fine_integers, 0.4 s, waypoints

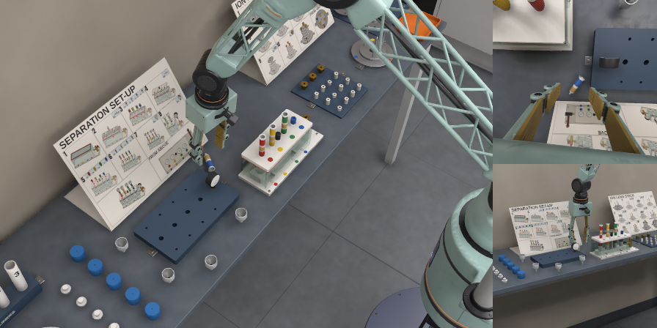R 822 172 67, 10 -2 -99, 12 99 -1, 76. Camera 30 1064 1492, 37 -50 -78, -80 -60 1
82243,17158,6723,1878,30301,-222,7631

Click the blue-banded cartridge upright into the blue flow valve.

82298,17321,5377,8733,28492,-740,7632
